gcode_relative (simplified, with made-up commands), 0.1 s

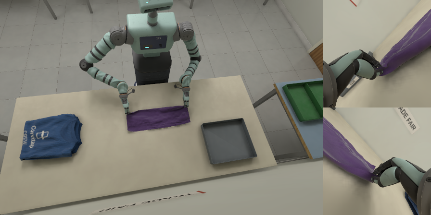R 474 -243 43, 42 1 -91, 91 1 42, 0, tips 14 36 103, 19 47 104, 3 49 104. L 473 208 44, 42 0 -91, -91 0 -42, 0, tips 14 -36 103, 18 -48 105, 4 -48 104. Base. Camera 955 -130 1202, -39 12 -92, 15 99 6

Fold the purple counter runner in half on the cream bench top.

T1 G91 G1 X-5.2 Y0.0 Z-4.9
T2 G91 G1 X-6.3 Y-0.1 Z-4.3 A0.2 B0.4 C0.0 S0.0
